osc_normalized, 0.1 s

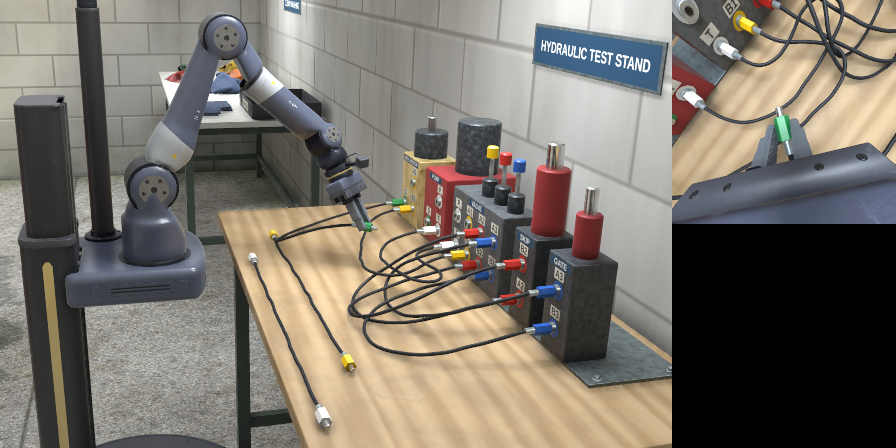R 550 -38 108, 39 -31 -87, -63 -78 0, 20. Base. Camera 45 -1804 694, 23 92 -30, 97 -23 2

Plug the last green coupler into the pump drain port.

[0.043, 0.122, -0.012, 0.002, 0.003, 0.123, 1.00, 0.000, 0.000, 0.000]
